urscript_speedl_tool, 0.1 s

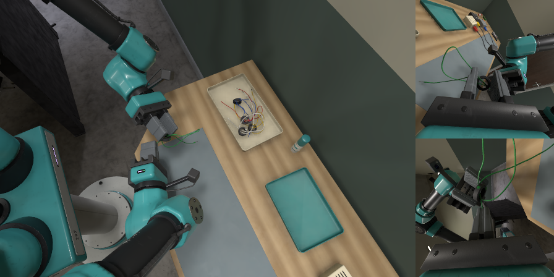R -151 535 191, -16 19 97, 18 97 -16, 0. L -110 519 228, 59 19 -78, -55 -62 -56, 28. Camera 686, -1 93 37, 100 1 0

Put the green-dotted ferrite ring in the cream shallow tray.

speedl(in_tool([-0.059, 0.022, -0.040, 0.03, 0.00, -0.34]), a=5) # right
rq_move(255) # right
speedl(in_tool([-0.001, -0.003, 0.013, -0.02, -0.03, -0.20]), a=5) # left
rq_move(253) # left
